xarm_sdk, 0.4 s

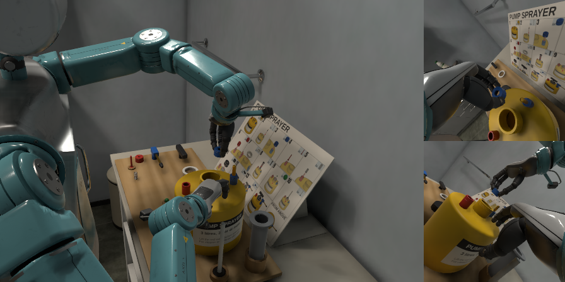R 423 -50 166, 41 32 -85, 67 53 52, 70, tips 15 4 124, 23 89 126, 6 89 125. L 488 72 256, -1 1 -100, -12 -99 0, 23, tips 16 -27 124, 23 -64 125, 6 -64 125. Base. Camera 143 -644 696, 36 81 -47, 92 -39 5
right.set_servo_cartesian([422.6, -49.7, 165.9, 148.5, 0.1, 128.2])
right.set_gripper_position(617)
right.move_thumb(15.1, 4.3, 124.3)
right.move_index(23.5, 89.1, 125.7)
right.move_middle(6.1, 88.8, 125.2)
left.set_servo_cartesian([488.0, 72.3, 256.3, -179.7, 0.5, -6.9])
left.set_gripper_position(200)
left.move_thumb(15.8, -26.6, 123.9)
left.move_index(23.4, -64.4, 125.4)
left.move_middle(5.8, -64.1, 124.7)
base.move(0.0, 0.0, 0.0)

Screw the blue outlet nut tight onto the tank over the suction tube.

right.set_servo_cartesian([422.5, -49.6, 166.2, 148.4, 0.1, 128.3])
right.set_gripper_position(616)
right.move_thumb(15.4, 4.5, 124.0)
right.move_index(23.5, 89.3, 125.7)
right.move_middle(6.1, 89.1, 125.2)
left.set_servo_cartesian([516.6, 39.3, 254.9, -179.8, 0.0, 14.0])
left.set_gripper_position(66)
left.move_thumb(17.2, -44.8, 118.4)
left.move_index(21.6, -52.6, 121.6)
left.move_middle(5.9, -56.5, 121.5)
base.move(-0.2, 0.1, 0.0)
